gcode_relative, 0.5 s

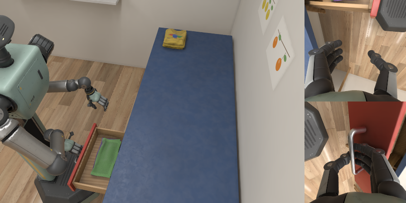R 232 -49 691, 61 -3 -80, 80 -2 61, 0, tips 0 -13 145, 23 2 143, 0 3 143, -23 3 142. L 308 247 826, 27 -2 -96, -96 4 -27, 65, tips 0 43 145, 23 -41 147, 0 -40 146, -23 -41 147. Base. Camera 789 -688 2071, -8 64 -77, 99 13 0

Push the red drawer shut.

T1 G91 G1 X41.9 Y-2.3 Z-1.7 A0.0 B0.6 C-0.2 S0.0
T1 M100 (index) 0.0 1.1 0.4
T2 G91 G1 X0.3 Y-0.1 Z-0.1 A0.0 B0.0 C0.0 S65.9
